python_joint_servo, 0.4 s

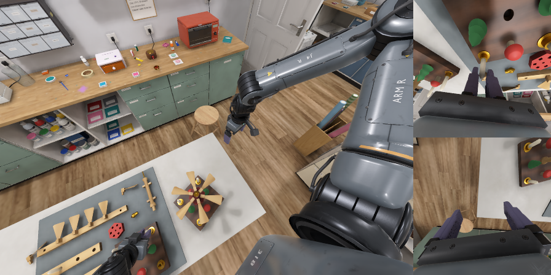R joints -31 128 9 126 -50 11 143, 370 -385 298, 0 0 -100, 0 100 0, 94. L joints 16 57 -49 122 -52 -38 72, 357 189 113, 28 -29 -91, 72 70 0, 20. Torso joints 585. Base. Camera 209 -47 863, 37 -35 -86, -69 -72 0
right.servo_j([-0.534, 2.230, 0.160, 2.193, -0.872, 0.201, 2.501])
right.gripper.move(0.094)
left.servo_j([0.278, 1.001, -0.851, 2.133, -0.909, -0.671, 1.256])
left.gripper.move(0.020)
torso.move(0.585)
base.move(0.000, 0.000, 0.000)

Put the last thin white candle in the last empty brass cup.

left.servo_j([0.204, 1.249, -0.729, 2.260, -0.779, -0.513, 1.290])
left.gripper.move(0.027)
